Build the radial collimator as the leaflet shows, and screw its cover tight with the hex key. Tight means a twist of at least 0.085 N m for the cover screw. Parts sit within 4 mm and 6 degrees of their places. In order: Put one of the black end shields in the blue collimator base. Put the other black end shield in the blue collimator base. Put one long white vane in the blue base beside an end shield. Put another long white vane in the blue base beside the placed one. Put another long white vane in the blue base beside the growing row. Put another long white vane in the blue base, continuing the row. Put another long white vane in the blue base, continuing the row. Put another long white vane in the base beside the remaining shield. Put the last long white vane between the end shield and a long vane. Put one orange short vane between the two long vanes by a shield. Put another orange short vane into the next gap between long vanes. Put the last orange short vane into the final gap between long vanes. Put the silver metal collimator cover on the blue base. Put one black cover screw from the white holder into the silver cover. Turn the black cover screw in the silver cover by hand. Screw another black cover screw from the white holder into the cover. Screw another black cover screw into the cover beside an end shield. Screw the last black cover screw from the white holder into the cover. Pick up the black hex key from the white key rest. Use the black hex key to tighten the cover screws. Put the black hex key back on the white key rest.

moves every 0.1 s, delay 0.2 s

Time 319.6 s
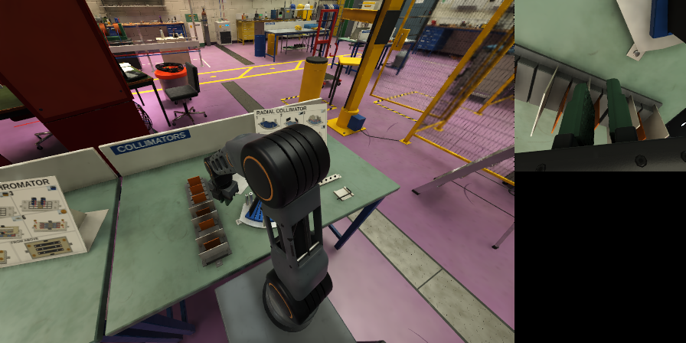C545 R466641353500600500582500443016e510542300

R441501497500532501500
R450505497500527501500
R469512498500517501500
R486515499500507501500
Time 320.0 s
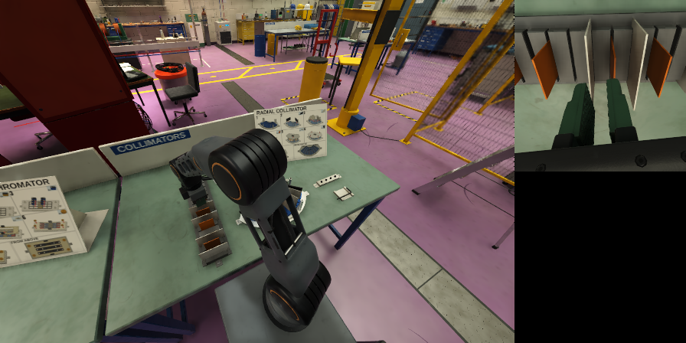C545 R442641351501600500549500413016e497548305

R495509500500502501500
hold
R500500501
hold
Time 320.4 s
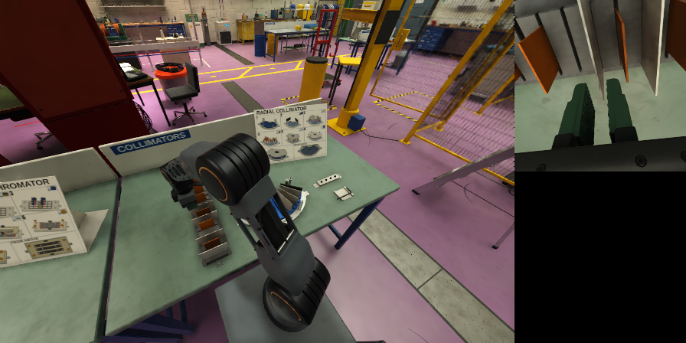C545 R438645351500600500543500410016e494550306

hold
R501507500
R501514500499500500500
R501517500
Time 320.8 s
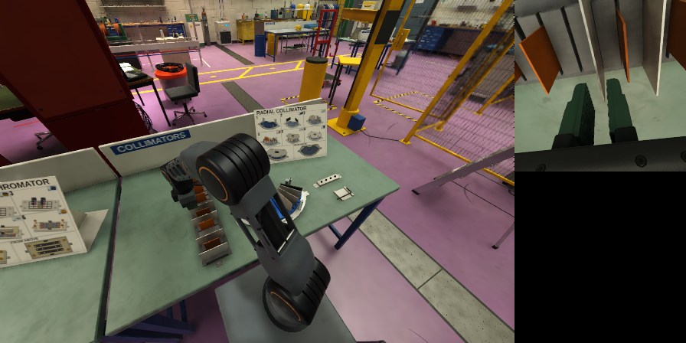C545 R438646351500600500543500410016e493550307

R500514500500500500484
R500508499
hold
hold
